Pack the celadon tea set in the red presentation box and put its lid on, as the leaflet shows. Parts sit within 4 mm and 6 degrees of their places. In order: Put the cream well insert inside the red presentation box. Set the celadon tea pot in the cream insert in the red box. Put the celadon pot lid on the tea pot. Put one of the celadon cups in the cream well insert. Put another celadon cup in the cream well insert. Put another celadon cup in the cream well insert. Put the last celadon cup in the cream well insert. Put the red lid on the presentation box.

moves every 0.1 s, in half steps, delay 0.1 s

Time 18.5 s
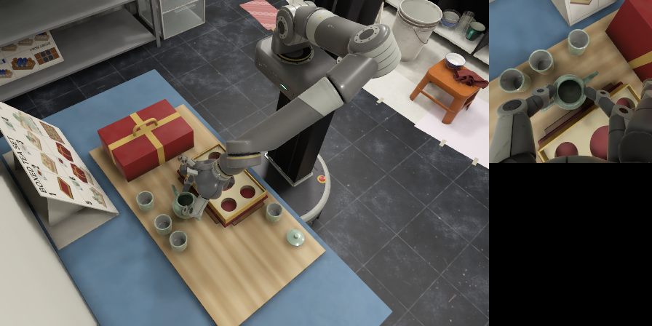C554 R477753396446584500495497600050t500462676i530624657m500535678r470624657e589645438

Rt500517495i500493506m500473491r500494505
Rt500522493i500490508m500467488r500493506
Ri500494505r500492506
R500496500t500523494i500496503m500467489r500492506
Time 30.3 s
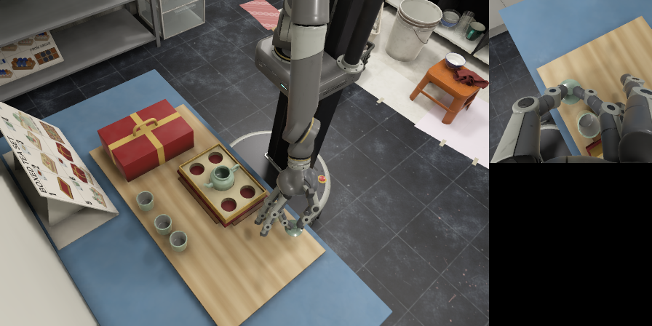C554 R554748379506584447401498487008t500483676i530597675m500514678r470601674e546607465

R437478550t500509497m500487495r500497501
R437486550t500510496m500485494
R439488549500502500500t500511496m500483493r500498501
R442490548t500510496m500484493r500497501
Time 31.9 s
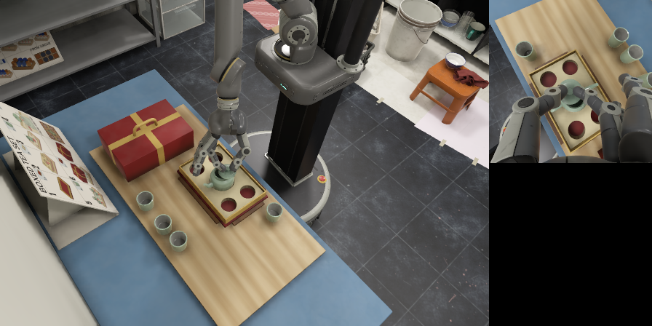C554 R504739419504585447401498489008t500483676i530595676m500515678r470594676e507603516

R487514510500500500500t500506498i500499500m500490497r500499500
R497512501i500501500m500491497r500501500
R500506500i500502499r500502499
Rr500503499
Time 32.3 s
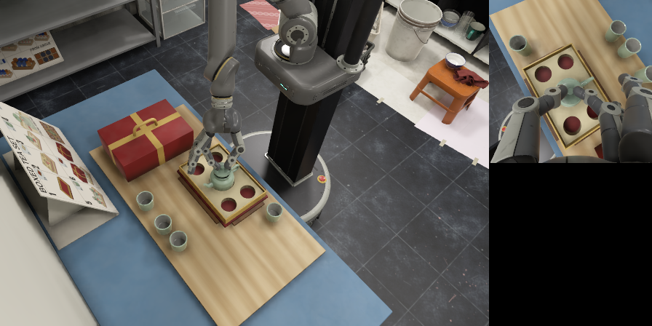C554 R502741421504584447401498489009t500483676i530595676m500515679r470595676e503605520

hold
hold
R502506501
R502512501i500501499
R500514500
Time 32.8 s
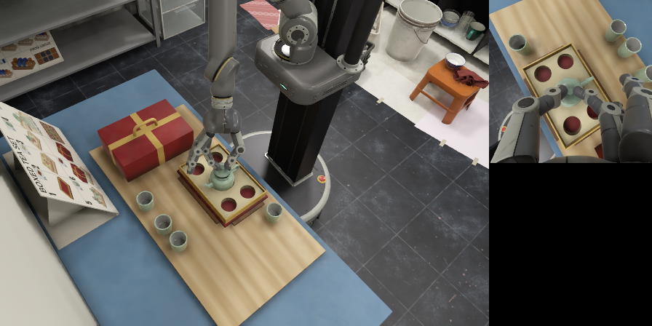C554 R502742422504585447401498489009t500483676i530596676m500515679r470597675e503605519

R500514500
R499508502
hold
hold
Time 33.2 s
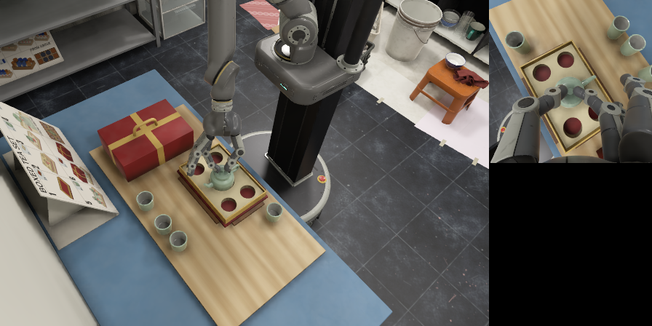C554 R502745421504584447401498489009t500483676i530597675m500515679r470597675e502606516

hold
Rt500504498m500493497
Rt500501499m500498499
Rt500499500m500501500
Rt500498500m500502500
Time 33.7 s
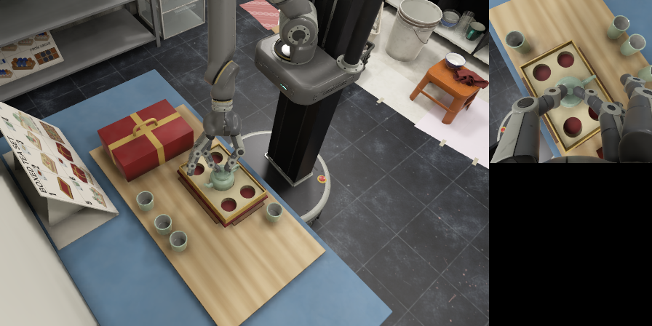C554 R502745422504585447401498489010t500482676i530597675m500515679r470597675e502606516

Rt500497500m500503500
Rt500496500m500504500
Rt500494500i500513493m500506500r500513493
Rt500496500i500516491r500517490
Ri500520487r500516490
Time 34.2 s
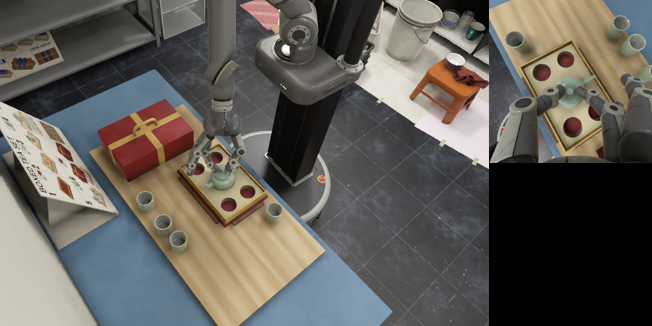C554 R502745422504585447401498489019t500478676i530600673m500520679r470600674e502606516

Ri500516489r500515489
Ri500511492r500512491
Ri500506495
Rm500500499r500504497
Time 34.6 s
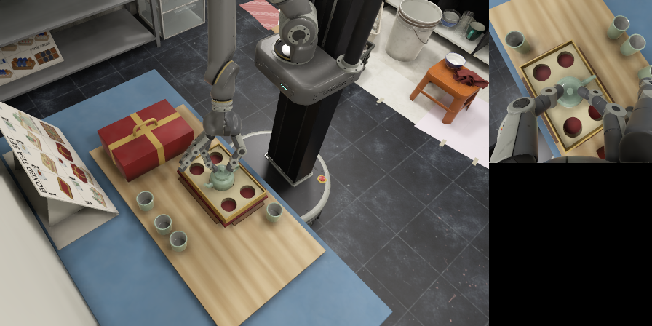C554 R502745422504585447401498489024t500476676i530622659m500523679r470621661e502606516

hold
Ri500501499
Rr500501498
R501496498r500502498
R501478498r500503497
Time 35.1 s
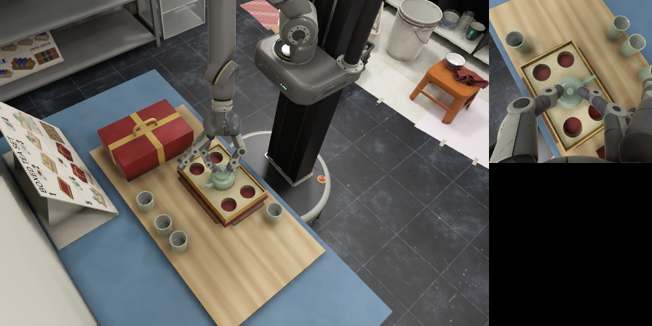C554 R502745422504585447401498489024t500476676i530624657m500523678r470622660e502606516

R504460495t500495500m500504500r500503497
R516472481502504501500t500487500m500512500r500504496
R528494464501506503500t500481500m500518500
R534504453499506502500
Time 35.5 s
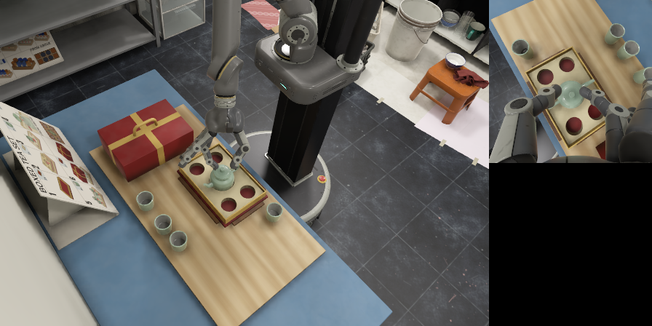C554 R504739419503585447400498491038t500469676i530624657m500530678r470621660e506603518

R534504460499506502500
R535506467499506502500
R535508467499506502500
R535508467501506503500
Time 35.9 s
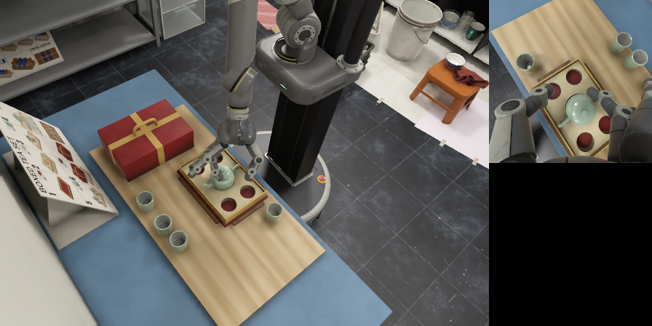C554 R512741410500585447400497496061t500456676i530624657m500541678r470621660e515600503

R538508470501506503500e550494447
R542508472498508504500e547496452
R542508472498508504500e547498454
R544508472501506503500e548500457
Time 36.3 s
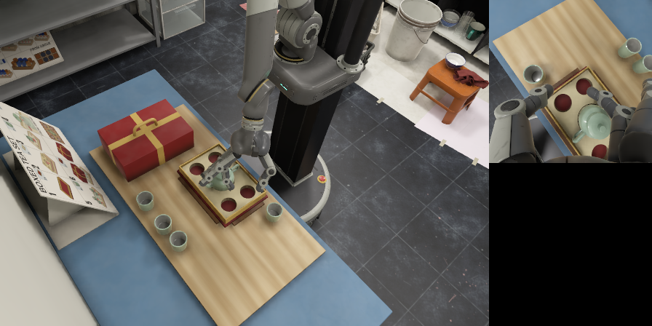C554 R520743403495585447400495501062t500456676i530624657m500541678r470621660e525599491

R547510474501506503500e550502458
R553512476500508504500e552504458
R557512478500508504500e549506459
R558514480501508503500
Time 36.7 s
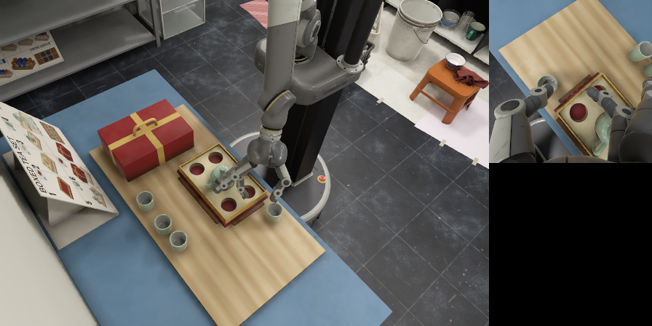C554 R531745397491585448400493506062t500456676i530624657m500542678r470621660e535600482

R556518484499508502500
R544518488499506502500
R525516493499504502500
R510510497
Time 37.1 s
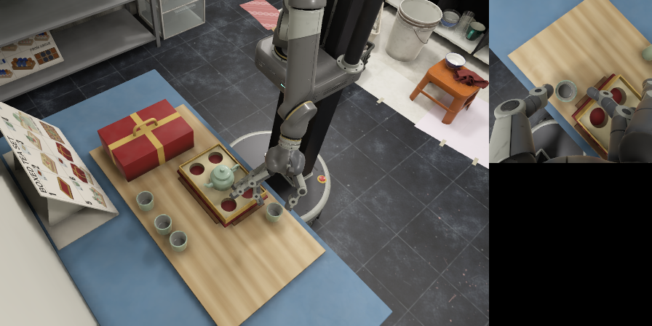C554 R542749393487584448401492511062t500456676i530624657m500542678r470621660e545602474

R503506499
hold
R500502500
hold
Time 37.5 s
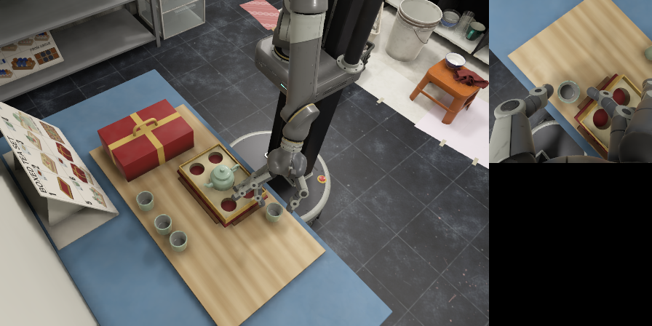C554 R543750393486584448401491512062t500456676i530624657m500542678r470621660e545603472

hold
R499516502t500502500m500499500r500503497
R499530502t500503500i500500501m500497500
R500532500t500506499i500496504m500491499r500501499
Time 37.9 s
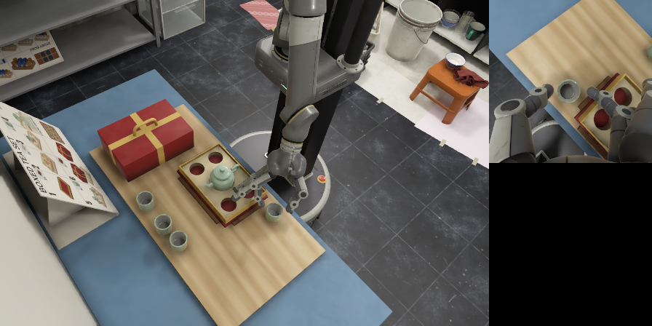C554 R542753394486584448401491512061t500457676i530624657m500541678r470621660e544604470

R502524501t500502500i500500501m500497500r500504496
R500512500t500499500i500501499m500501500
Rt500498500r500503497
Rt500499500r500503497
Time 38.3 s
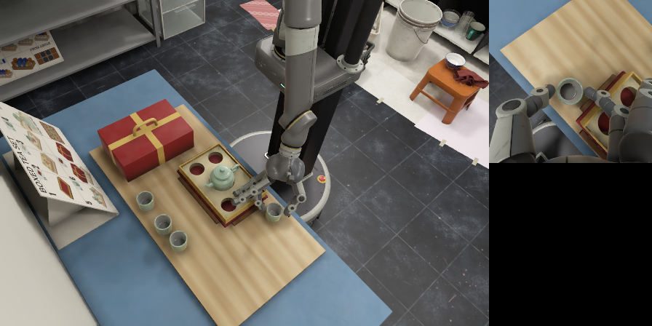C554 R542757393487584448401491512055t500459676i530623659m500538678r470620661e542607466

Ri500503497r500503497
Rt500504500i500503497m500496500r500506495
Rt500505500m500491500
Rt500505500m500496500
Rt500505500m500496500
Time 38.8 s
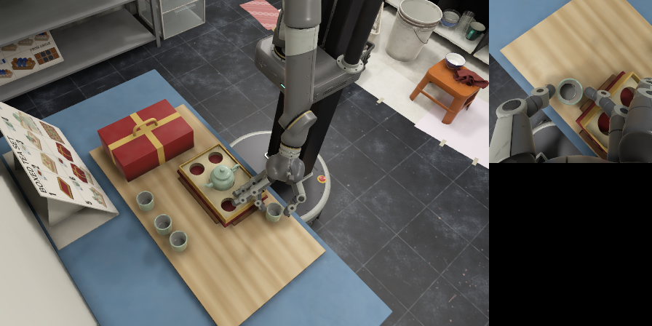C554 R542757393487584448401491512051t500461676i530622660m500535678r470622660e541607466

Rt500501500m500501500
Rt500505499i500502498m500491498r500499501
Rt500510497i500498501m500482495r500495504
Rt500515496i500495504m500475493r500491507
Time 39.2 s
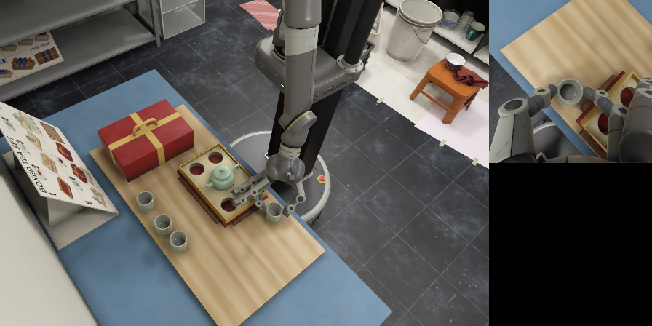C554 R542757393487584448401491512047t500463676i530621660m500533678r470624657e541607466

Rt500515496i500493505m500478494r500492506
R500492500t500516496i500495504m500478494r500492506
R500482500i500497502r500492505
R491464501500498500500i500499500m500478493r500492505
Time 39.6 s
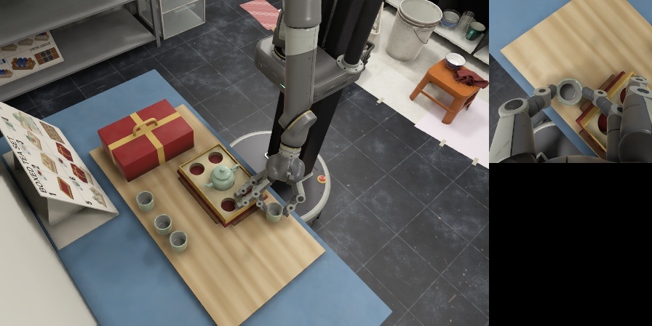C554 R542756393487584448401491512043t500464676i530609669m500531677r470615665e542607466

R480450502502496501500r500492505
R458454502502492501500i500501499r500492505
R443468503500488500500r500492505
R434476503500486500500r500492504
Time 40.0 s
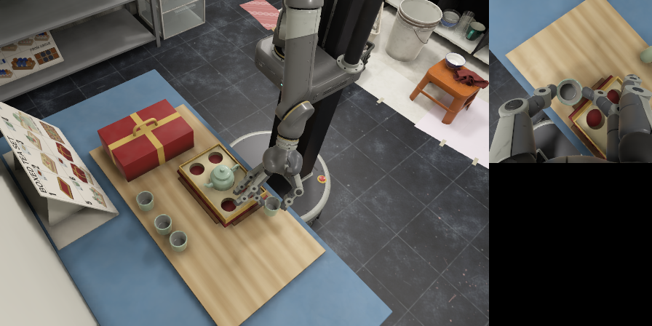C554 R538747393488584448401491508043t500464676i530603673m500531677r470605671e543601475

R436480509500486500500
R443482512500488500500
R445484512501488498500r500497501
R446484515499488497500
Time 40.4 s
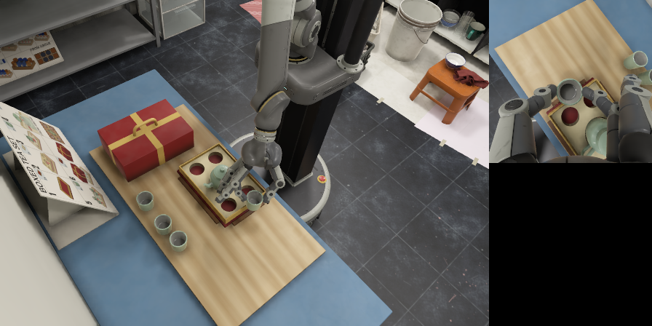C554 R524743395493585447400490498043t500464676i530603673m500531677r470597675e531600483

R449484520498490499500
R452484523500490500500
R452484523500490500500
R451484525501490498500
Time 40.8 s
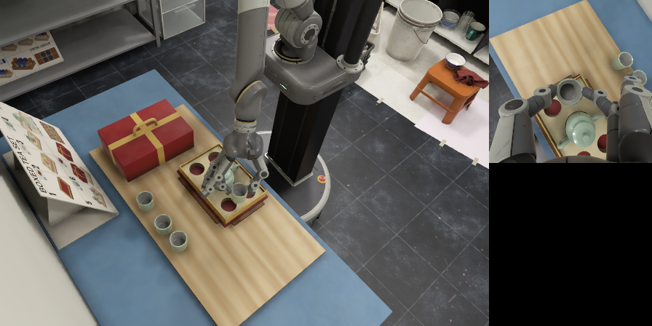C554 R513739399498585447401491490043t500464676i530603674m500531677r470595676e520600494

R450484532501488498500
R450484533498488499500
R450482538498488499500
R444480546500486500500e471510570
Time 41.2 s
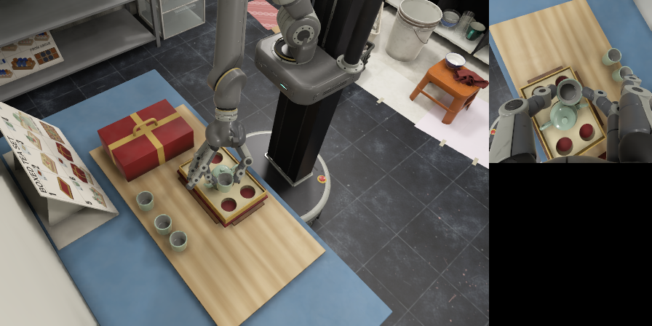C554 R502736406502585447402491481043t500464676i530603674m500531677r470595676e510602507

R443478555500484500500e483506569
R441476565501480498500e488506571
R440478573501480498500
R448512570501482498500
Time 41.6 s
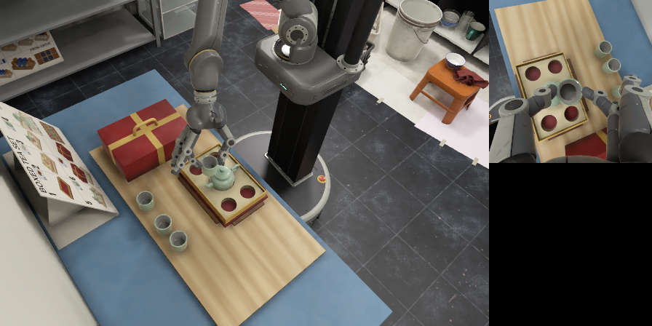C554 R490730418509585447405491469043t500464676i530603674m500531677r470595676e506604522

R462554556501484498500
R478576534501490498500
R490576515500496500500
R498556506
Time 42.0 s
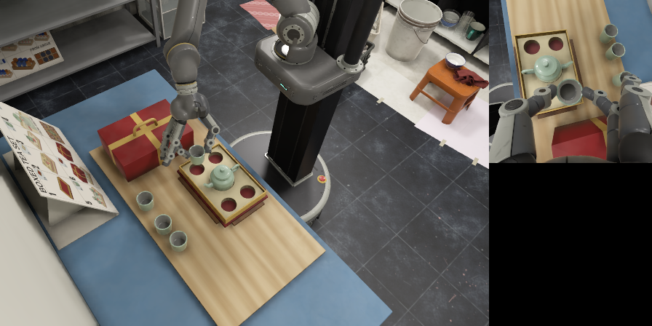C554 R481739430516584449409491458043t500464676i530603674m500531677r470595676e496612532

R501534503
R502518501
R500510500
R500504500
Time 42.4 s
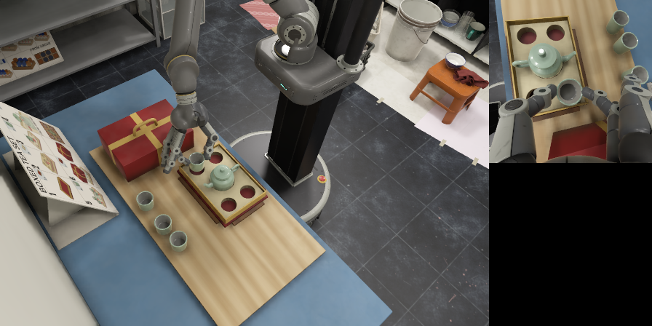C554 R481748431516584449410491458043t500464676i530603674m500531677r470595676e490617531

hold
hold
R500510500
R500522500501500498500
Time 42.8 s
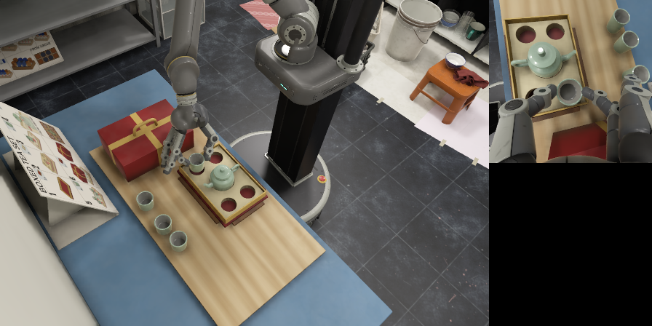C554 R481749431515584449410491458043t500464676i530603674m500531677r470595676e489617530

R500528500
R500528500
R500516500
hold
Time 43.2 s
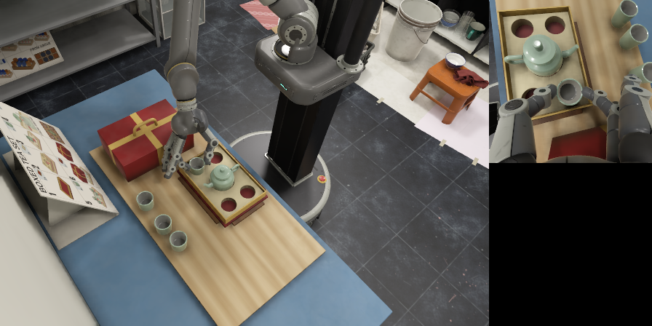C554 R481755431517584449410492458043t500464676i530603674m500531677r470595676e486621529

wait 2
Rt500512497i500504497m500483495
Rt500504499i500502499m500494499
Rt500499500i500501500m500501500
Rt500498500m500502500
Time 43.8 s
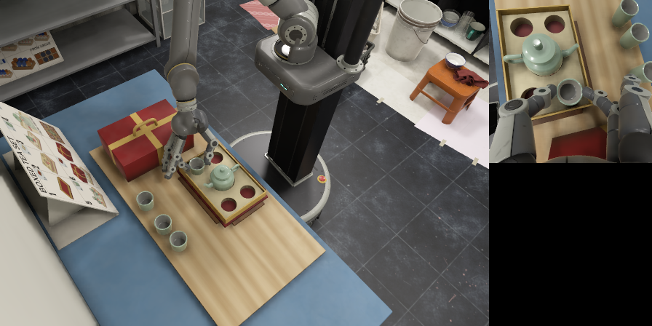C554 R481755431516584449410492458045t500464676i530602674m500532678r470595676e485621529

Rt500497500m500503500
Rt500496500i500499500m500503500
Ri500504498m500504500r500505497
Rt500499500i500511493r500513493
Ri500515490r500520489
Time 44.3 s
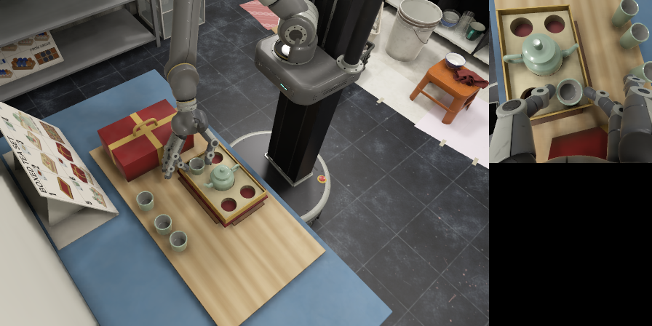C554 R481755431516584449410492458052t500460676i530603673m500536678r470596675e485621529

Rm500502500r500517490
Ri500507494r500513491
Ri500506495r500510492
R500494500i500508493r500508493
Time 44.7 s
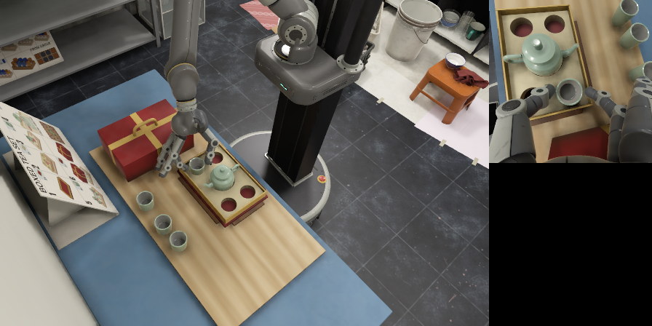C554 R481755431516584449410492458055t500460676i530617664m500538678r470616664e485621529

R500474500i500509492
R500448500500502500500t500497500i500505496m500503500r500503498
R497428497501510498500i500505496
R491422490502520496500t500497500
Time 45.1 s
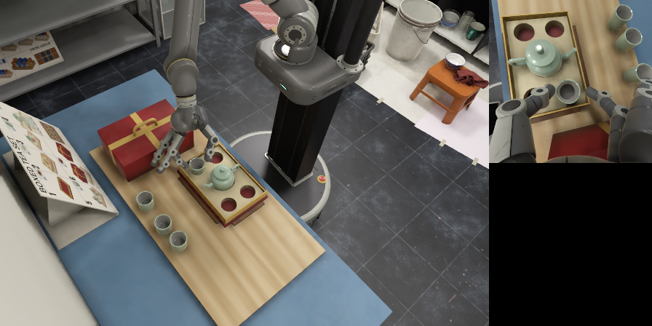C554 R481749431516585449409492459056t500459676i530621660m500539678r470624657e489617530

R487442484503528497500i500502498
R483468482503534497500
R482486482502536494500i500502498
R482496482502536494500
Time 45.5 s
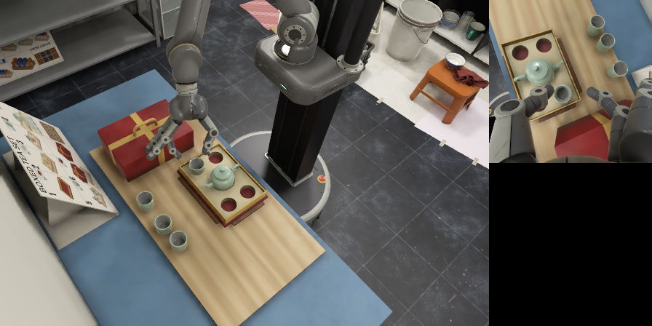C554 R478736428507585448403494478061t500457676i530623659m500541678r470625657e501607527

R483500482503536497500
R484500481503536499500
R483500482503536497500
R483500484503536497500
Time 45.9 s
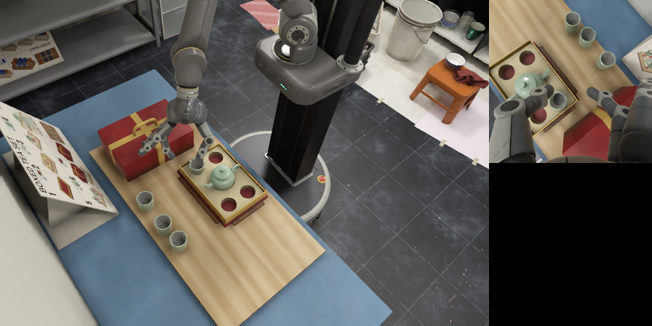C554 R473736424495586450400498506061t500457676i530623659m500541678r470625657e507603518

R482500482503536497500
R484500481503536497500
R483500482503534499500e538490444
R483498482504532500500e535494445
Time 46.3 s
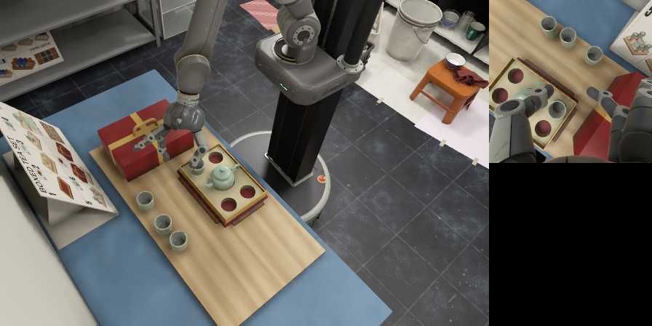C554 R469736420485588454406502533061t500457676i530623659m500541678r470625657e514600505

R483498484505532498500e536496443
R483500482503534497500e538500444
R485502483503534497500e538504444
R483500482505536498500e537506442
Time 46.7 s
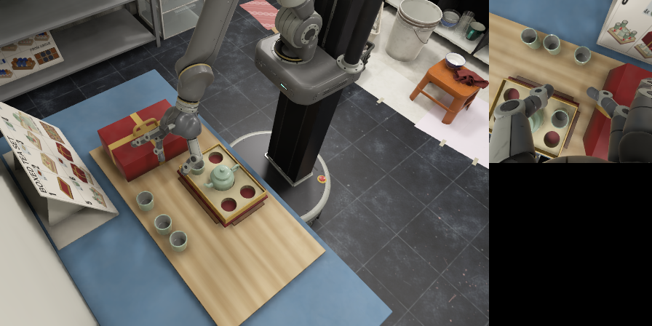C554 R465736417477589461417503556061t500457676i530623659m500541678r470625657e521600494

R482500482505536498500
R480500481504536500500
R482500482504536500500
R482500480503536497500
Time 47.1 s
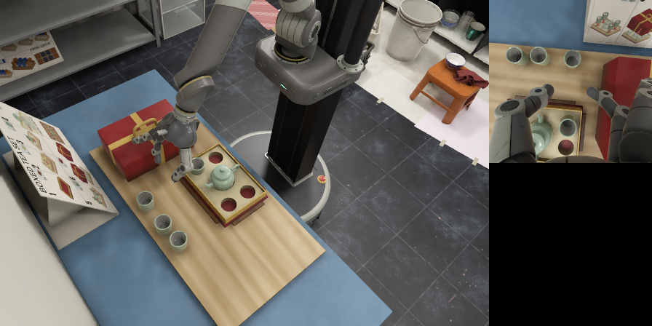C554 R461736413470591471436503577061t500457676i530623659m500541678r470625657e529601482

R480502479503536497500
R480502481505536498500
R482502482505536498500
R482500480503536497500
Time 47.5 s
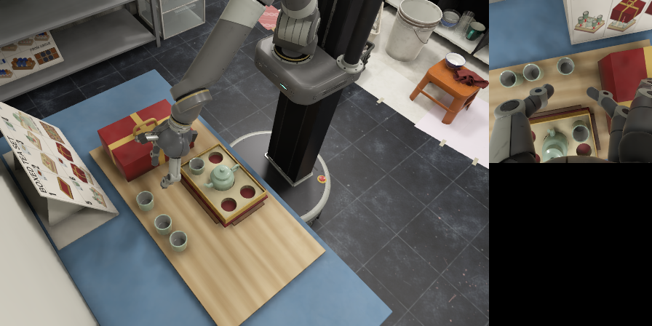C554 R457736409466592483460502592061t500457676i530623659m500541678r470625657e535606470

R480502481503536497500
R480502481503536497500
R480502479503536497500
R480502479503536497500
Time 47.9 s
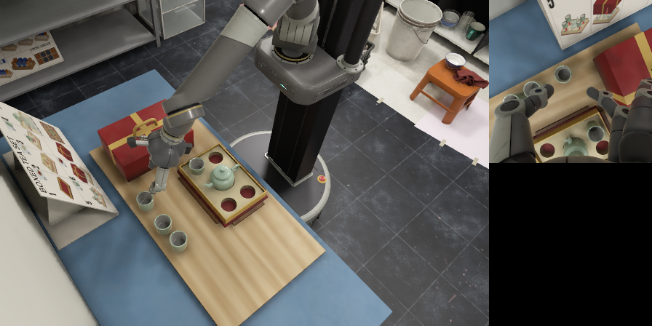C554 R452737405466594495487501599061t500457676i530623659m500541678r470625657e538613459

R480508481503536497500
R480514481503536497500
R481528484503532497500
R484546487503526497500
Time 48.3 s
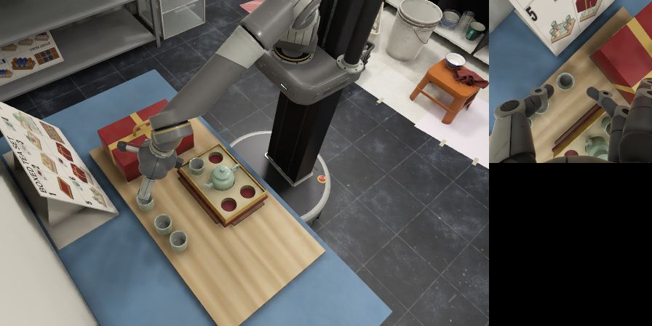C554 R448738400469595507516498599061t500457676i530623659m500541678r470625657e537624449

R489550491501518498500
R493538495500508500500
R498522499
R499512502
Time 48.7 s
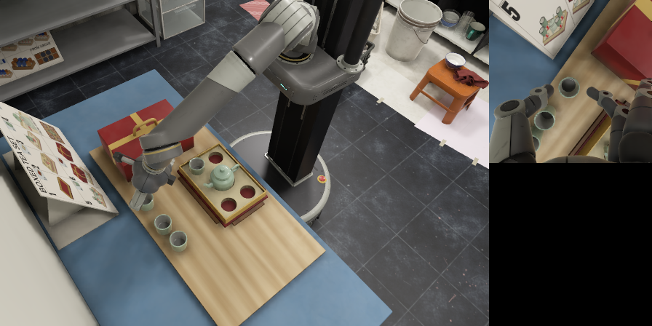C554 R446748398472595513530496595061t500457676i530623659m500541678r470625657e533634442

hold
R500500500500502500500
hold
R500500500
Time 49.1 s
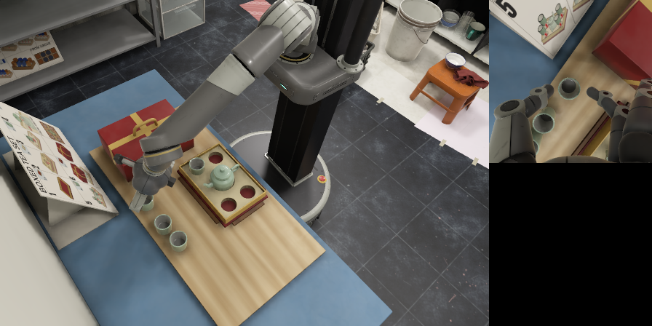C554 R446749398471595513530496595061t500457676i530623659m500541678r470625657e533635442

hold
R500508500t500502500i500502498m500498500
R500524500t500505499i500500499m500492499r500498502
R500532500t500502500i500502498m500498500r500500499
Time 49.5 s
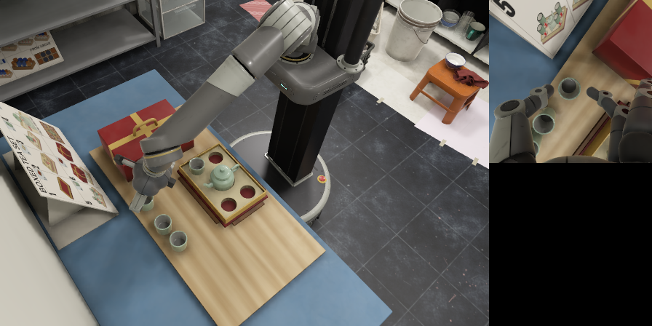C554 R446751398471595513531496595060t500457676i530622659m500540678r470625657e533635442

R500528500t500506499i500501499m500492499r500498502
R500518500t500499501i500505496m500503501r500502498
R500508500r500504496
Rr500503497
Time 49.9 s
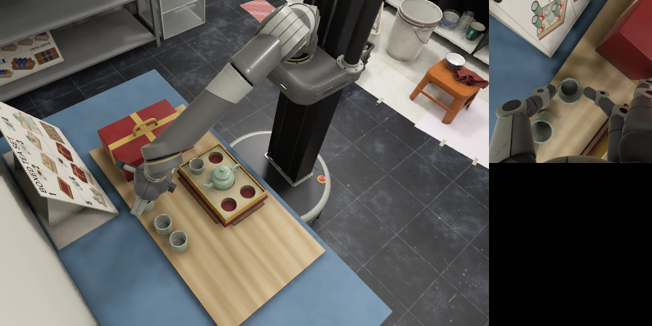C554 R446756398472595513531496595052t500460675i530622660m500536678r470622660e532638440

Rr500504497
Rt500499500
Rt500505500m500495500r500502498
Rr500501499
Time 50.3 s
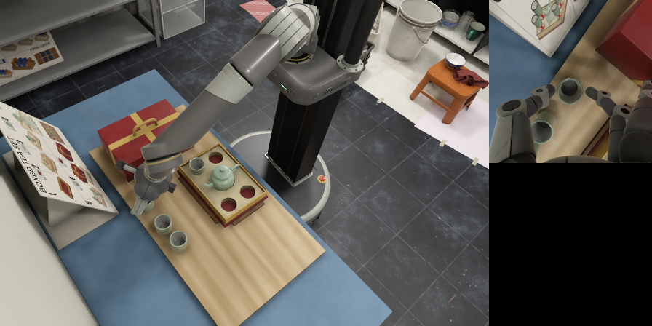C554 R446756398471595513531496595057t500459676i530624657m500539678r470624657e532639440

Rt500505500m500495500
Rt500506500m500495500
Rt500506500m500495500
Rt500505498i500499501m500492498r500498502
Rt500510497i500495504m500483495r500493506
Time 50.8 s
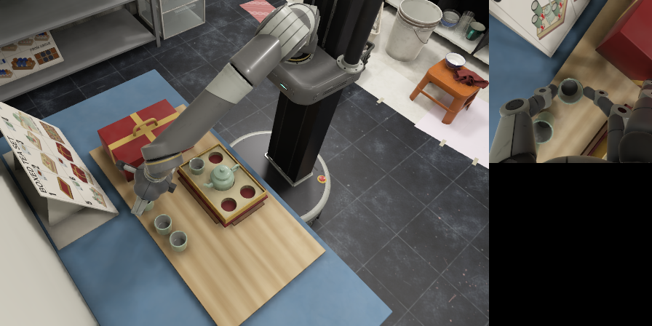C554 R446756398471595513531496595046t500465676i530624657m500534678r470625657e532638440

Rt500515495i500492506m500476492
R500496500i500493506r500492506
R500488500t500516496i500492506m500476493r500492506
R507474505i500492506r500492506
